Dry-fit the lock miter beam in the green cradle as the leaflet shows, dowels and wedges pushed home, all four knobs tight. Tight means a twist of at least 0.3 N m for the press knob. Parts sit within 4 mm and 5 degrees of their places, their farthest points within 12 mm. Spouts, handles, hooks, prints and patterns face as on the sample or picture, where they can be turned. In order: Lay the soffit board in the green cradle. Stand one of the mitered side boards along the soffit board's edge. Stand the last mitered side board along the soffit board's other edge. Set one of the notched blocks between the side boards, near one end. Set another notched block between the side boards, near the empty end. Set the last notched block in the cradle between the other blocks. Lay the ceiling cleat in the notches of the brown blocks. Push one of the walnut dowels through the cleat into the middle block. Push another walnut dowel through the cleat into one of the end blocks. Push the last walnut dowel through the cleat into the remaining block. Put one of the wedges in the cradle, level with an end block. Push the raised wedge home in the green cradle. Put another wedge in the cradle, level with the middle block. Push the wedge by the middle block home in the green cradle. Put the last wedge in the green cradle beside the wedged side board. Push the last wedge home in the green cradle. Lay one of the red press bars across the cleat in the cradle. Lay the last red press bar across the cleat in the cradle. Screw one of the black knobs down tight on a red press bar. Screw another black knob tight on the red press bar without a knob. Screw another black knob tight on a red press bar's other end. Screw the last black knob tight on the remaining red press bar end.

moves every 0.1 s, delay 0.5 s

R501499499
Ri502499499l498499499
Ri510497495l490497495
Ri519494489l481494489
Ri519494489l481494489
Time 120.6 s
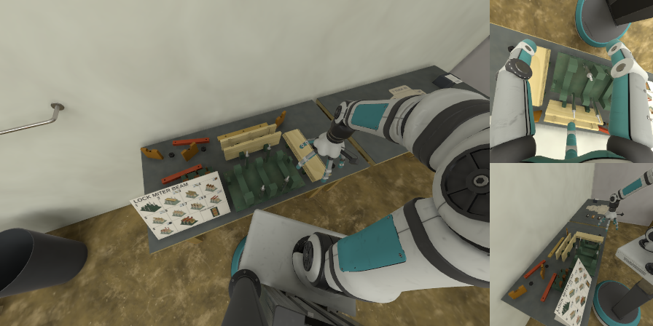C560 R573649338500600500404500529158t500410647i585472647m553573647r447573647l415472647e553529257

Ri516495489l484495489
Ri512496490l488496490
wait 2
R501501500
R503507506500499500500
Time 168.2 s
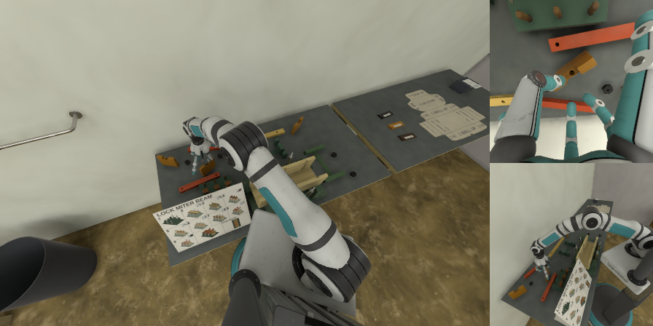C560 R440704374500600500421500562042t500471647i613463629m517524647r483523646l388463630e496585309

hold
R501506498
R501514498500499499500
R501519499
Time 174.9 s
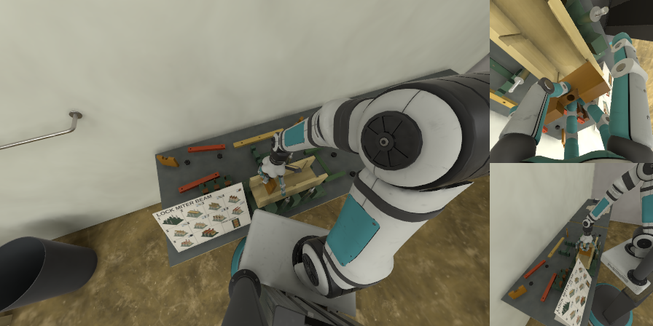C560 R524678330491599493406489467013t500485646i594469644m507512646r493512645l400467640e543533276

R501500501m493474483r506477485
R502499501
R502499501
R502500500
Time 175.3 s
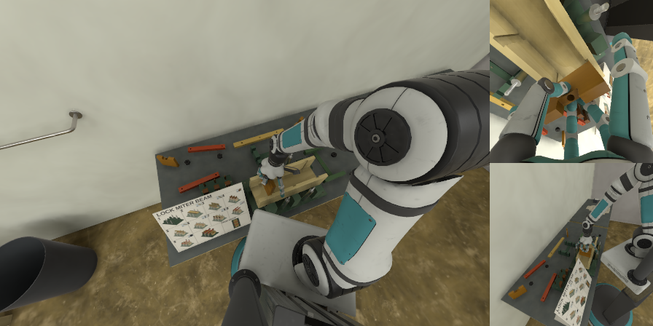C560 R524680330492599493406490467013t500485646i594469644m507512646r492512645l400467640e543534277

R502500500
R501500500500499499500
R500500499501498498500
R499501498502498497500
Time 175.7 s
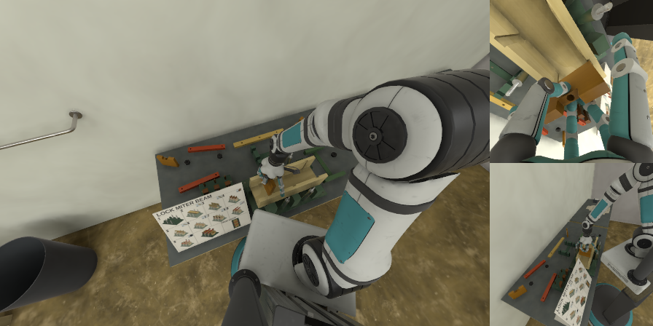C560 R524680331492599493406490467013t500485646i594469644m508511646r492512645l400467640e543534278

R498502497503499496500
R498503496503500496500t500530477m494474483r505477485
R498504496503500496500
R499504496503500497500
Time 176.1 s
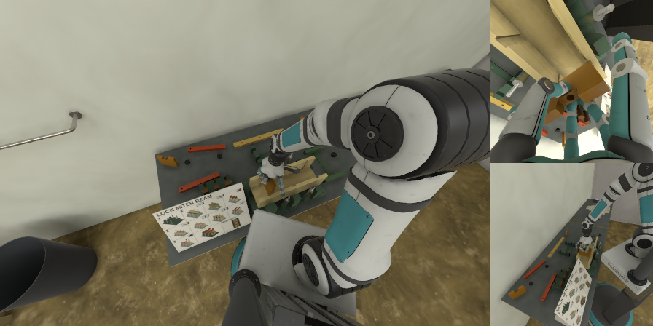C560 R524680331493600493407491465013t500485646i594469644m508511646r492512645l400467640e542534279

R499504497503500497500
R499503497502500498500
R499502497501500499500
Rm495474483r504477486
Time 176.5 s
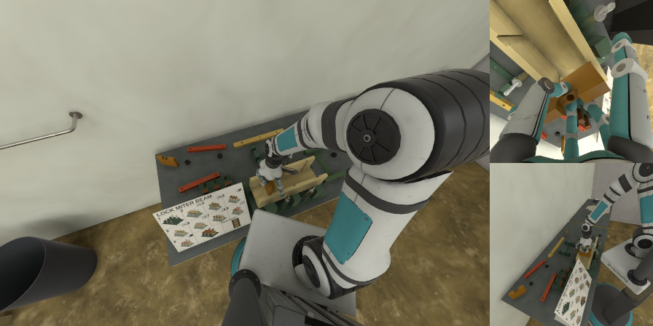C560 R523682330499600497407498464013t500485646i594469644m508511646r492512645l400467640e541534278

R501499499
hold
R501500499
R501504499
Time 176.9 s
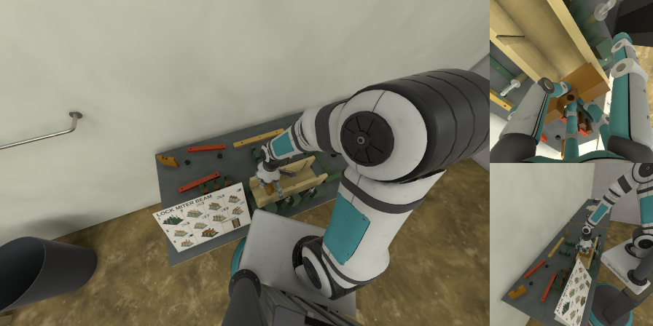C560 R523684329502600500407502465013t500485646i594469644m508511646r492512645l400467640e539535278

R500510499
R500515499
R501518499
R501519498
R501520499
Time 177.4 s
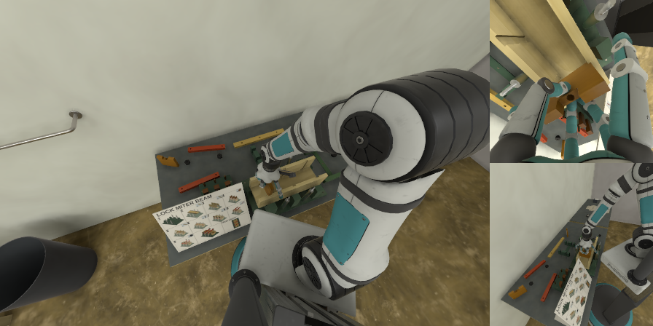C560 R523684329502600500407502464013t500485646i594469644m508511646r492512645l400467640e539535279

R501520499m496474484r503477486
R501519499
R500516499
R500513499
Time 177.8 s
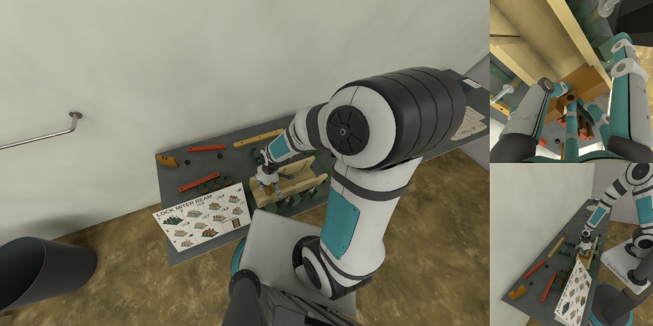C560 R523693329502600499407502465013t500485646i594469644m508511646r492512645l400467640e537539286

R501510499
R501508498
hold
Rm497474484r502477487
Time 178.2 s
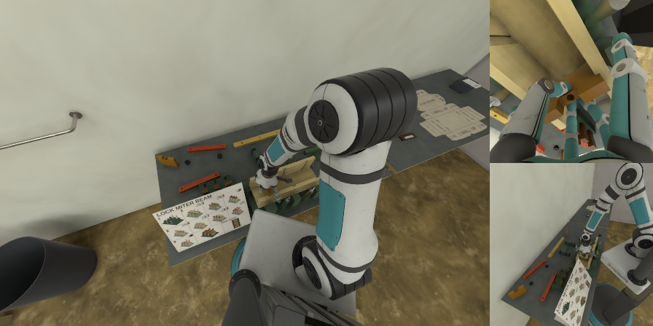C560 R523700329502600499407502464013t500485646i594469644m508511646r492512645l400467640e534544294

hold
R501502499
hold
R501500499
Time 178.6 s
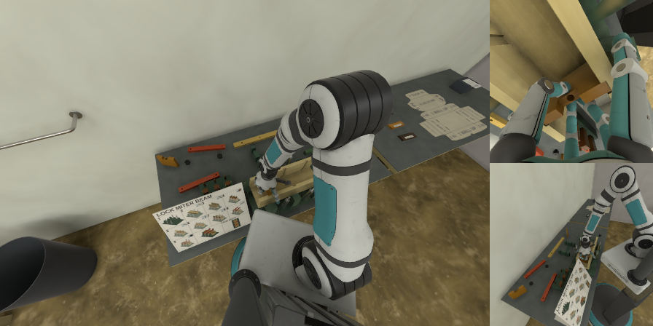C560 R522704329502600500407502465013t500485646i594469644m508511646r492511645l400467640e533546297

R500499498t500524484m494481489r505484491
Rt500509495m499493497r501494497
R501499499t500499500m501500500r499500500
Rm501500500r499500500
Rm501500500r499500500
Rt500500499m501500499r499500499
Rt500498499m502502499r498502499
